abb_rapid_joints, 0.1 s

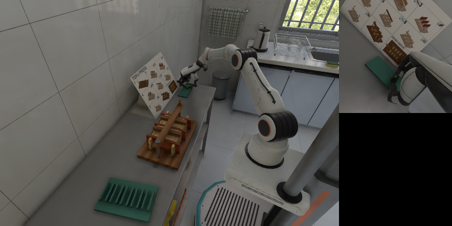R joints 45 58 55 23 67 -105, 680 -440 19, 0 0 -100, 93 36 0, 21, tips 23 35 155, 24 93 156, 9 62 92, -14 58 82, -31 58 74. Torso joints 499. Base. Camera 137 736 799, 40 -67 -63, -86 -51 0
MoveAbsJ [45.3,58.4,55.4,22.7,67.0,-105.2], vmax, fine, tool0;
g_MoveTo 21.3;
Set_thumb [23.1,34.7,155.1];
Set_index [24.3,92.6,156.2];
Set_middle [9.1,62.0,92.3];
Set_ring [-13.7,57.6,82.5];
Set_little [-30.6,58.3,74.2];
Set_torso [498.8];
Set_base [0.0,0.0,0.0];

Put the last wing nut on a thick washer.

MoveAbsJ [45.2,57.7,56.5,23.2,65.9,-104.3], vmax, fine, tool0;
g_MoveTo 6.7;
Set_thumb [23.7,42.6,152.4];
Set_index [25.5,85.2,153.8];
Set_middle [9.1,63.0,89.5];
Set_ring [-14.7,59.6,80.4];
Set_little [-30.4,59.0,72.2];
Set_base [0.0,-0.1,0.0];
